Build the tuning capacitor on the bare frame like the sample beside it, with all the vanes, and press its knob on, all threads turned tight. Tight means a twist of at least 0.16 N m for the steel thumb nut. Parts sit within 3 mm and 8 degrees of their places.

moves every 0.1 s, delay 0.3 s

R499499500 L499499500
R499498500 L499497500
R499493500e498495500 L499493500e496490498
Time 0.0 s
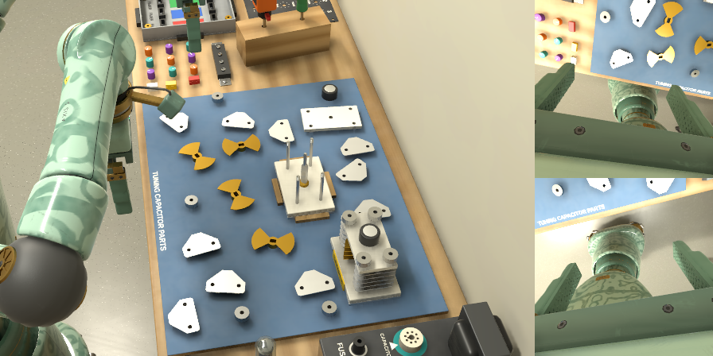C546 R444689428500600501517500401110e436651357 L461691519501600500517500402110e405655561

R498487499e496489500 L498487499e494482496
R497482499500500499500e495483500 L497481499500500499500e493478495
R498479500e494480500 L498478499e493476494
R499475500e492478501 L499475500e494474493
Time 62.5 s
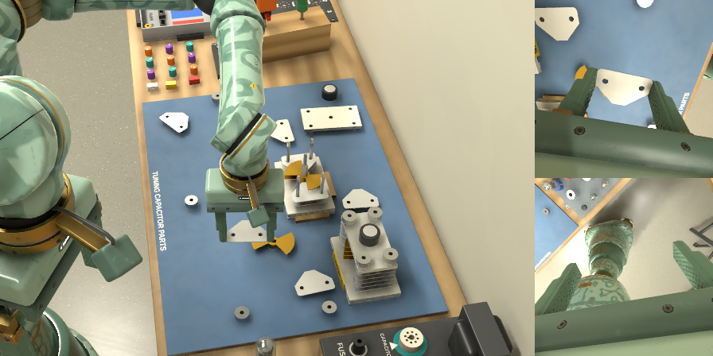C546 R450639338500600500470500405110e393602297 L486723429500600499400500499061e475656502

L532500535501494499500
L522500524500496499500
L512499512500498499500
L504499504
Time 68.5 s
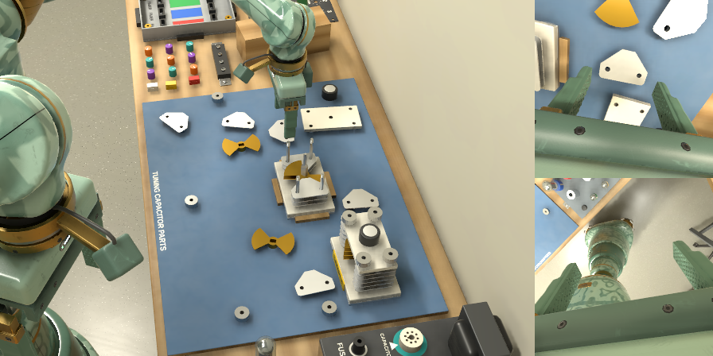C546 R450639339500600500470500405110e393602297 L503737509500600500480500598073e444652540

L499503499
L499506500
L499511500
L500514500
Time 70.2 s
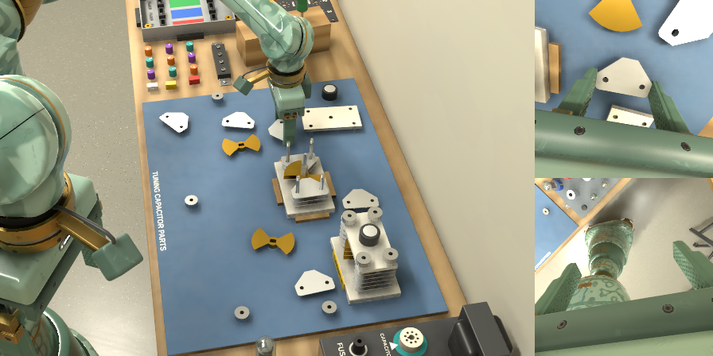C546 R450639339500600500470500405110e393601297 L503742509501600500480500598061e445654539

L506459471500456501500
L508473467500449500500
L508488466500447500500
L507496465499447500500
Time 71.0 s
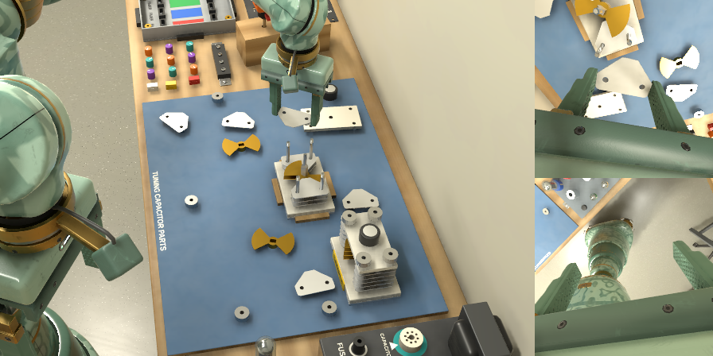C546 R450639339500600500470500405110e393601297 L507718490501600500404501530061e452650535

L500500497
L500499500500499500500
hold
hold
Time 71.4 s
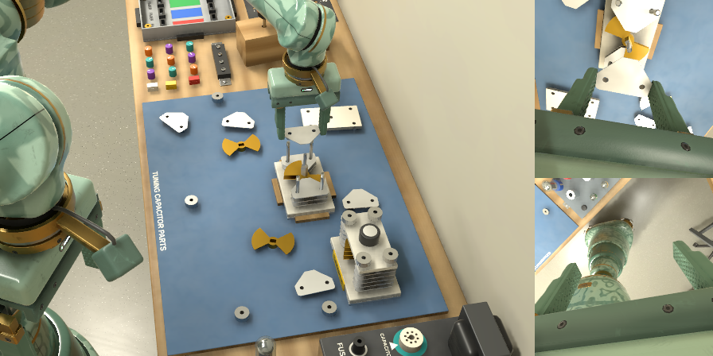C546 R450639338500600500470500405110e393602297 L509718481501600500401500485061e457650531

L499500500
hold
L499501502
L499502505
L499506506
L498510506500501500500
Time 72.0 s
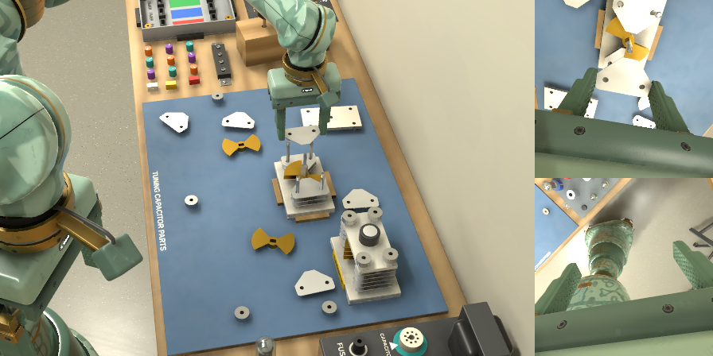C546 R450639339500600500470500405110e393602297 L509718481501600500402500482061e457650530

L499511504
L499509502
L500506500
L500504500
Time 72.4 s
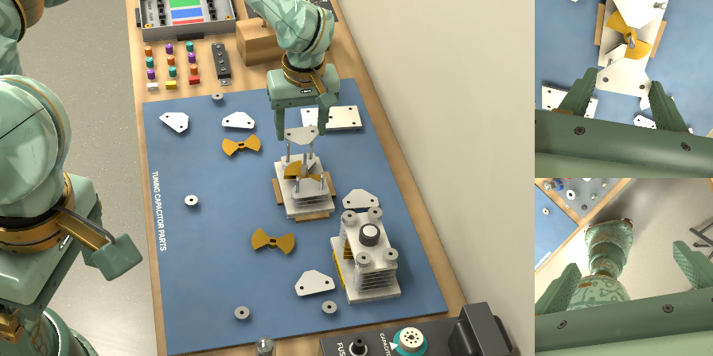C546 R450639339500600500470500405110e393602297 L509720483500600500402500483061e456651531

L499502500
hold
hold
L500502500
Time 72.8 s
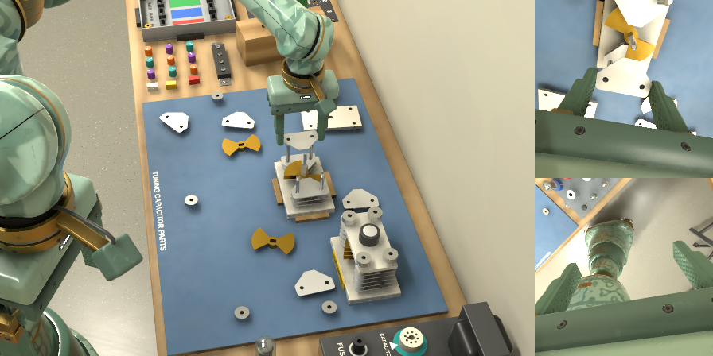C546 R450639338500600500470500405110e393602297 L509724484500600500401500483061e456652531

L500507500
L500513500
L499517500
L499519500
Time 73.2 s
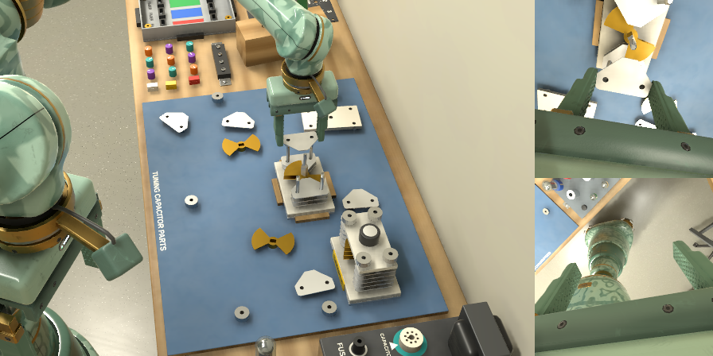C546 R450639339500600500470500405110e393602297 L508724484500600500401500483061e456652531

L500517500
L500511500
L500506500
hold
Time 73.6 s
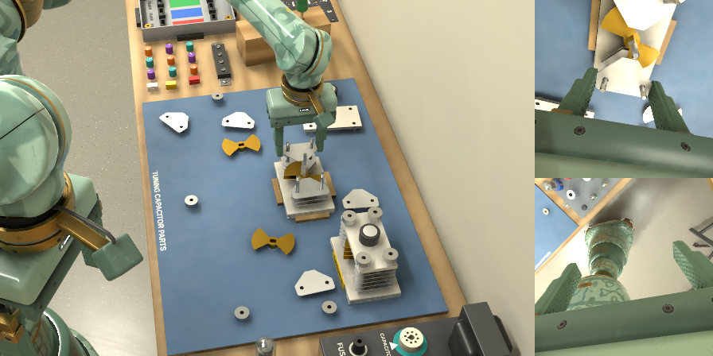C546 R450639339500600500470500405110e393602297 L508732484500600500401500483061e457655530

hold
hold
L499501500500500500510
L499501500500500500509
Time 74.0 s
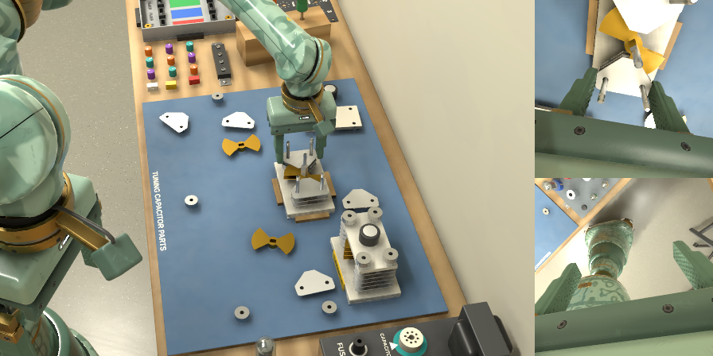C546 R450639339500600500470500405110e393602297 L509735484500600500401500483061e457657529

hold
hold
L500494500
L500485500
L499474499500498500500
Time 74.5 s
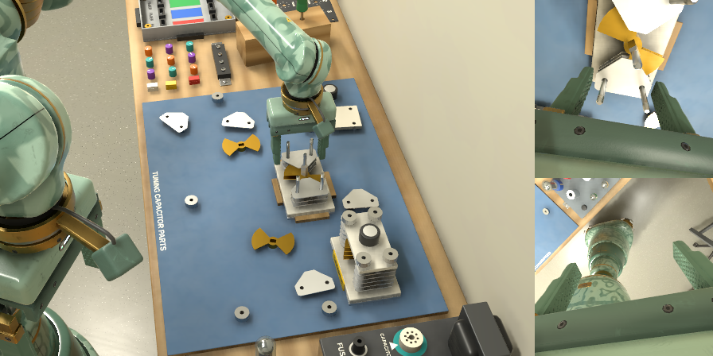C546 R450639339500600500470500405110e393602297 L508735484500600500401500483070e457657529

L498463495500496500500
L495466484500487500500
L491480468500473500500
L487492453500461501500
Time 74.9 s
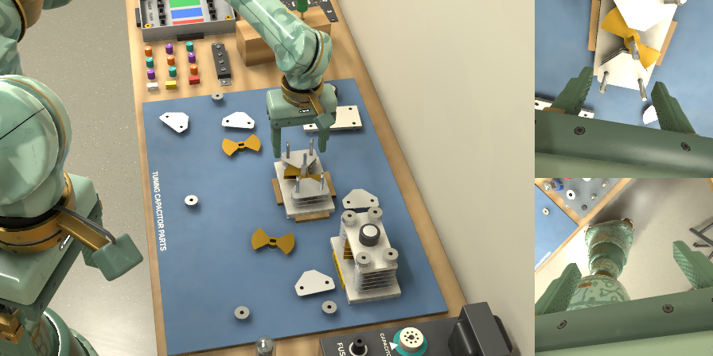C546 R450639339500600500470500405110e393602297 L508729483501600500402501482070e456654530

L484499444500454501500
L483507442500451500461e525502468
L483518444500452500500e525505463
L486528454500460500500
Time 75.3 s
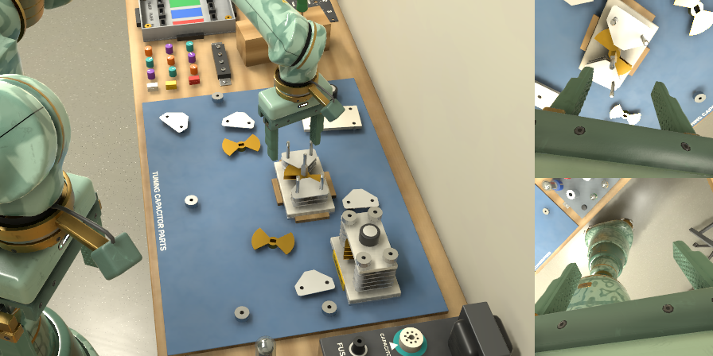C546 R450639339500600500470500405110e393602297 L506719473501600500411501454070e461652527

L491535470499473500500
L495533484499485500500
L498522495
L499511499
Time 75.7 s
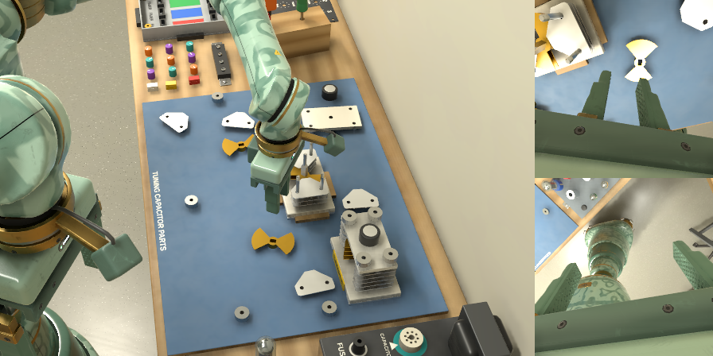C546 R450639338500600500470500405110e393602297 L498727446501600501468501405031e471655511

hold
hold
hold
hold
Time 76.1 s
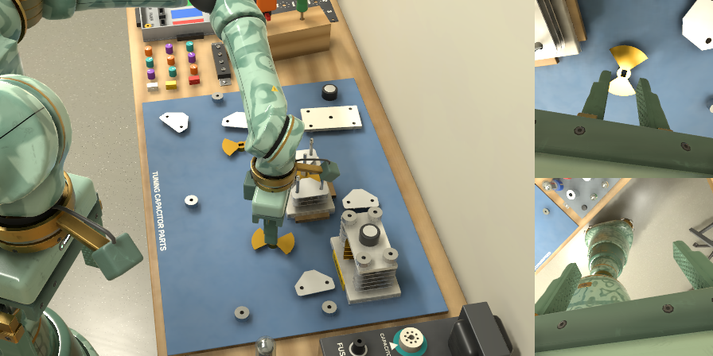C546 R450639339500600500470500405110e393602297 L497737442500600500481501402031e472660506

L500502501
L500506501
L499510501500499500500
L499513500
L499511500
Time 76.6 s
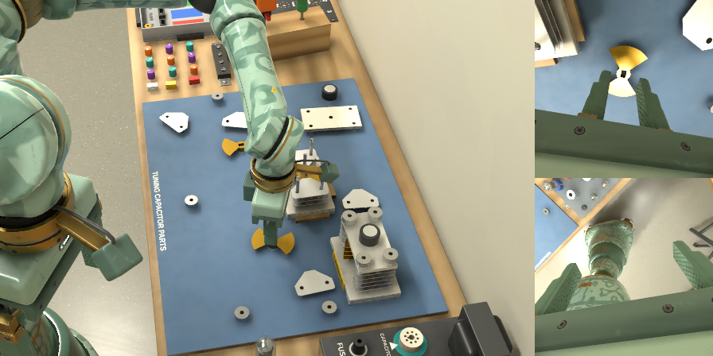C546 R450639338500600500470500405110e393602297 L497738442500600500481500402031e472661507

L500507500
L500503500
L499500500500500500469
hold
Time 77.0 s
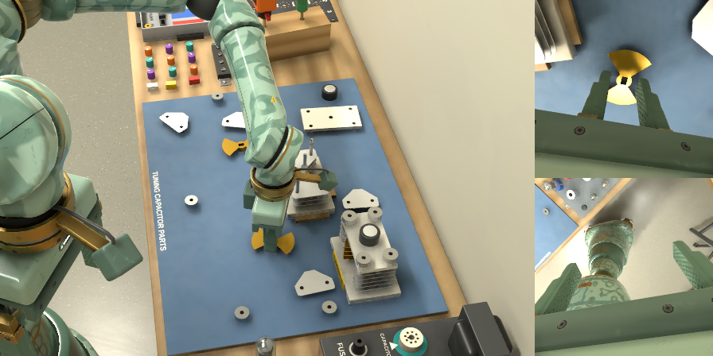C546 R450639338500600500470500405110e393602297 L497743442500600500482500402031e471663506

L500500500
hold
L500498500
L500491500
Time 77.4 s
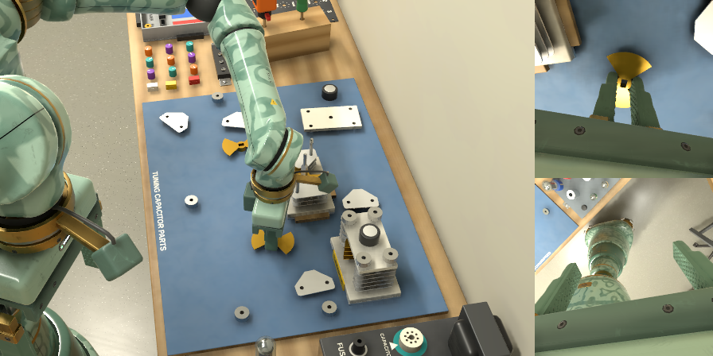C546 R450639339500600500470500405110e393602297 L497743442500600500482500402016e471664505

L500482501500501500500
L505467508500505500500
L512455517500510500500
L522453531500517500500
L531459542500524500500
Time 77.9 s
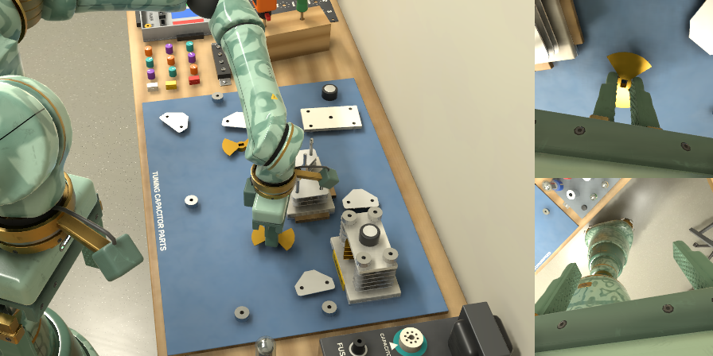C546 R450639338500600500470500405110e393602297 L497739442500600500481500402016e471662506

L533473545500526501500
L529487541501523500500
L521496529501516499500
L511499516500509499500
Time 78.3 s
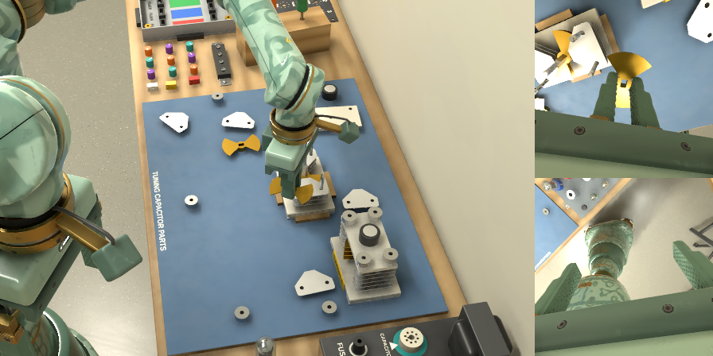C546 R450639338500600500470500405110e393602297 L506720455501600499457500410016e468652516

L504500507500504500500
hold
hold
hold
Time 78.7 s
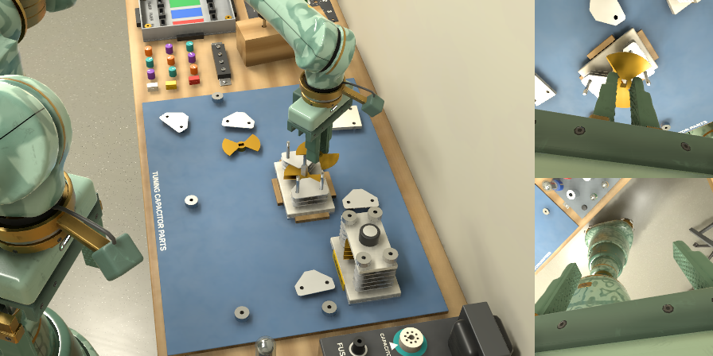C546 R450639339500600500470500405110e393602297 L515717467500600499436500423016e466651520

L497499502
L494499504
L490501508
L487504510
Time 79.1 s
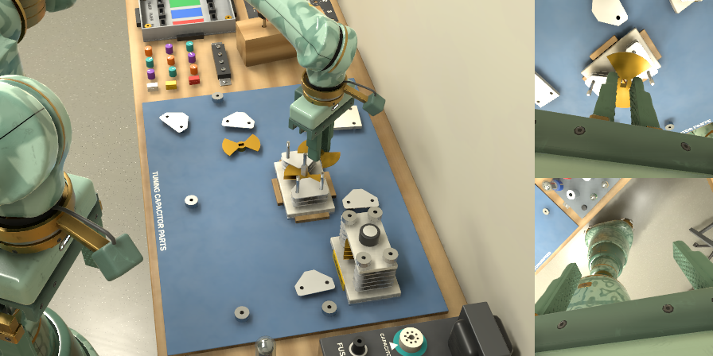C546 R450639338500600500470500405110e393602297 L516717469500600499435500424016e466651520

L490505508
L494506504
L497507502
L499507501
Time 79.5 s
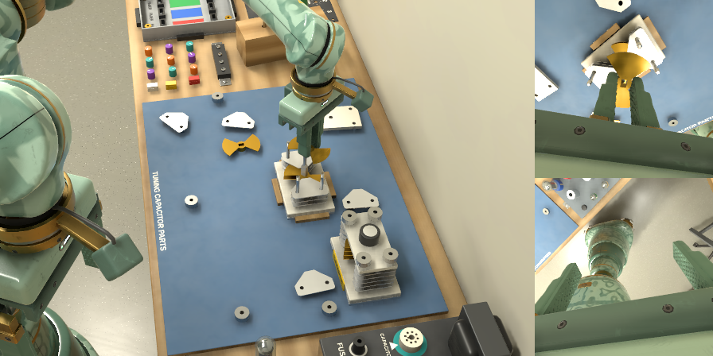C546 R450639339500600500470500405110e393602297 L511718472500600499435500424016e463651524

L500508500
L499510500
L499510500
L500510500
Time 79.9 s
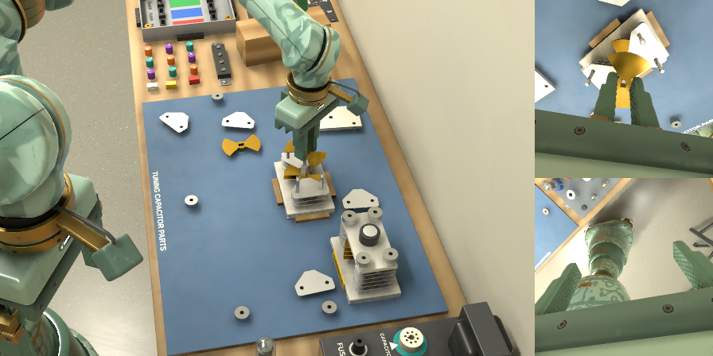C546 R450639338500600500470500405110e393602297 L510722473500600499435500424016e462652525

L500509500
L499507500
L499503500
L500501500
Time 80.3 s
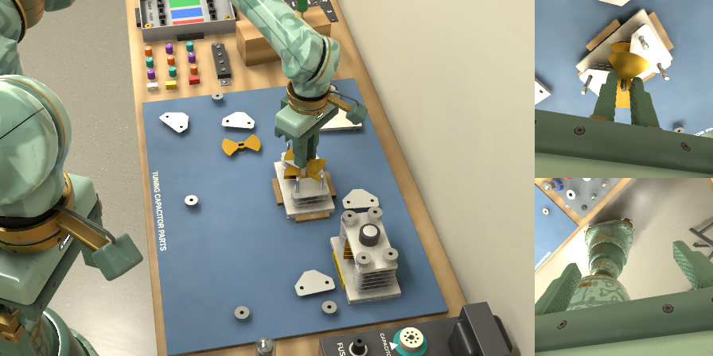C546 R450639339500600500470500405110e393602297 L510727473500600500435500424016e462654524

hold
hold
L499502500
L499505500
